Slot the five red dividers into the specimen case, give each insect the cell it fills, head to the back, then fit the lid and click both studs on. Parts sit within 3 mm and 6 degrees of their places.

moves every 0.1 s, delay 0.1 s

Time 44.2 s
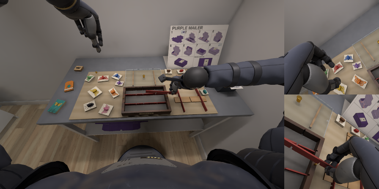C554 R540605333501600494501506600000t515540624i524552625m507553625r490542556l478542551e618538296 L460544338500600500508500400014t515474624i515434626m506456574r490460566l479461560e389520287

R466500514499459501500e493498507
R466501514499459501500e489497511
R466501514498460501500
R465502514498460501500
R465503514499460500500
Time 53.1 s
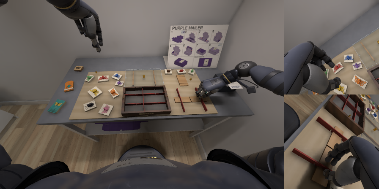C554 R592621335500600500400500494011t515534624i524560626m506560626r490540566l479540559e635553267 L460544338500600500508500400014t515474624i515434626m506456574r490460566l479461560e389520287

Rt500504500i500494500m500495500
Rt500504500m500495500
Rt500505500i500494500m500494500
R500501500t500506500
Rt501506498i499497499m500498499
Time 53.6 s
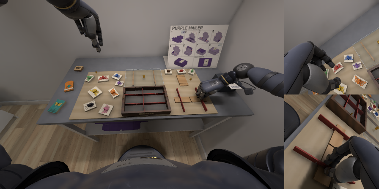C554 R592623335500600500400500494001t515537625i525553626m506553626r490540566l479540559e635554267 L460544338500600500508500400014t515474624i515434626m506456574r490460566l479461560e389520287

Rt501512495i498495497m499496497r500500497l500500498
R500501500t502518492i497493496m499493495 L500500500
R500497500t502518493r500500497l501500497
R500492500i498491496m500492496r500500497
R500484500r500500497l501500498
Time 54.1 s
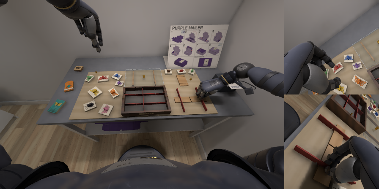C554 R592622335500600500400500494000t515540624i523553625m506553625r490540563l479540556e635554267 L460544338500600500508500400014t515474624i515434626m506456574r490460566l479461560e389520287

R498476500i498491497r500500497l500500498
R491470499499500499500r500500497l500500498
R479469499e500493503
R462476499500500498500m498492496r500501497l500501498e499494508 L500500500
R447485498500500497500e496496516
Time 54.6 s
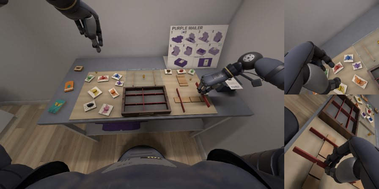C554 R585609335501600500400501494000t515540624i524552626m507553625r490540559l479540553e635552266 L460544338500600500508500400014t515474624i515434626m506456574r490460566l479461560e389520287

R439492498500500497500e493498524
R438495498500500498500r499501499l500501499e489497529
R438497498500500498500e485497533
R439499498501500498500e481497537
R439501498501500498500r500502499e477496539
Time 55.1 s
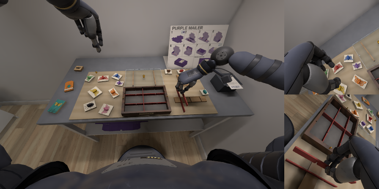C554 R552605333507600500400507494000t514540624i523552626m506553625r490541557l478542551e630550280 L460544338500600500508500400014t515474624i515434626m506456574r490460566l479461560e389520287

R440503497500500498500e472495541
R446506498500500498500e472496537
R456508499501500499500
R470509499
R483509499500500500500
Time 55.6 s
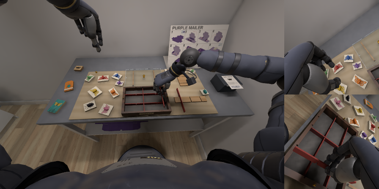C554 R524607332511599501401511494000t514540624i523552626m506553625r490543556l478542551e615548301 L460544338500600500508500400014t515474624i515434626m506456574r490460566l479461560e389520287

R493505499
hold
R500500500501500500500
hold
R500500500
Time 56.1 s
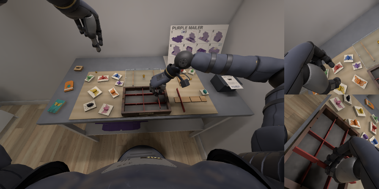C554 R521609332511599501401511494000t514540624i523552626m506553625r490543556l478542551e611548304 L460544338500600500508500400014t515474624i515434626m506456574r490460566l479461560e389520287

hold
R501502500502500501500
R501505499504501501500
R501506499504501501500
R500505499504500502500
R500505499504499501500
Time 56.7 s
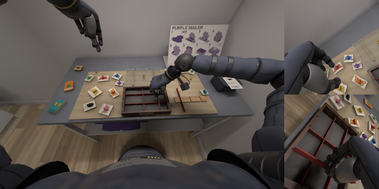C554 R521611332510599505401510495000t514540624i523552626m506553625r490543556l478542551e613549303 L460544338500600500508500400014t515474624i515434626m506456574r490460566l479461560e389520287

R499504499503501500500
R497502499502505500500
R496501499501507500500
R495500499501507500500
R497501499
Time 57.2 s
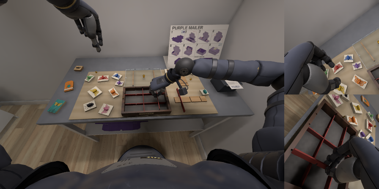C554 R520613331509599510400509501000t514540624i523551625m506553625r490543556l478542551e613550302 L460544338500600500508500400014t515474624i515434626m506456574r490460566l479461560e389520287

R502502500499499500500
R505502500497496501500
R504502500496496501500 L500500500
R502503500495498500500
R500503500495498499500
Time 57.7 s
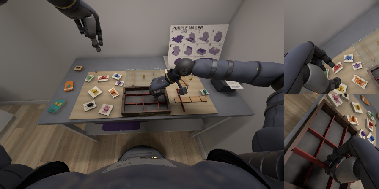C554 R521614331509599507400509500000t514540624i523552625m506553625r490543556l478542551e613551302 L460544338500600500508500400014t515474624i515434626m506456574r490460566l479461560e389520287

R498502500496497499500e495497506
R497503500497495500500
R495503499498494500500
R497503499499497502500
R502503500499501506500
